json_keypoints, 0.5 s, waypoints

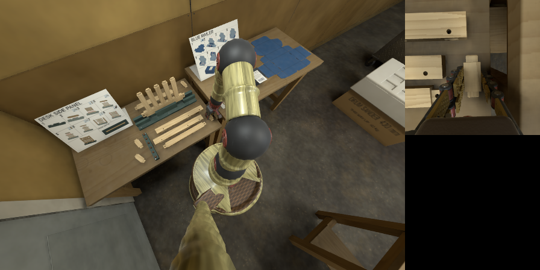R 420 -252 25, 20 -3 -98, -11 -99 1, 33. Base. Camera 20 151 955, 30 -25 -92, -63 -77 0
{"arm": {"points": [395.9, -248.4, 142.6, 423.4, -225.8, 25.0, 417.5, -278.4, 25.4]}, "base": [0.0, 0.0, 0.000]}

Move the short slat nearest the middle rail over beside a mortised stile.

{"arm": {"points": [395.6, -248.2, 142.4, 423.9, -218.0, 24.8, 416.5, -285.7, 25.3]}, "base": [-0.1, -0.6, 0.000]}
